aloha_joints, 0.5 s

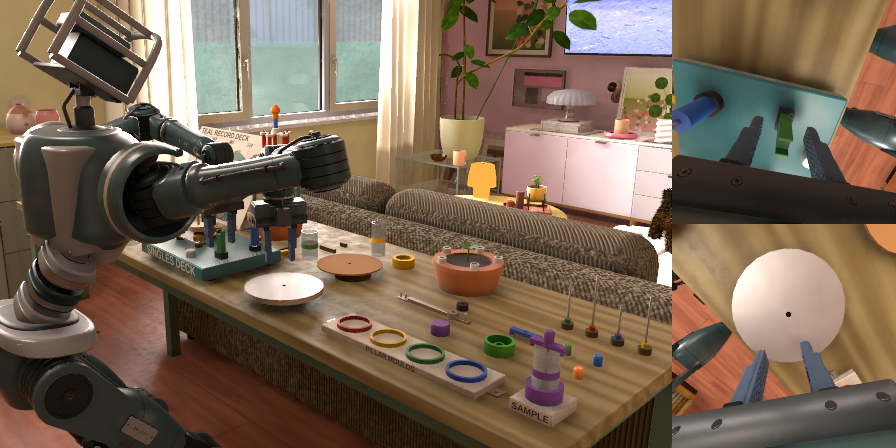R joints 115 58 -112 131 -81 81 4, 339 -211 111, 1 0 -100, 91 -42 1, 40. L joints 102 25 -102 115 -83 79 -4, 362 49 86, -1 0 -100, -100 4 1, 50. Torso joints 278. Base. Camera -532 -1308 562, 66 70 -26, 73 -69 0
[1.778, 0.438, -1.784, 2.008, -1.446, 1.381, -0.072, 0.45, 2.011, 1.013, -1.961, 2.287, -1.413, 1.414, 0.075, 0.36, 0.278, 0.000, 0.000, 0.000]

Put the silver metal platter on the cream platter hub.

[1.837, 0.441, -1.730, 1.998, -1.367, 1.436, -0.025, 0.62, 2.001, 1.060, -1.975, 2.283, -1.436, 1.422, 0.433, 0.62, 0.278, 0.000, 0.000, 0.000]
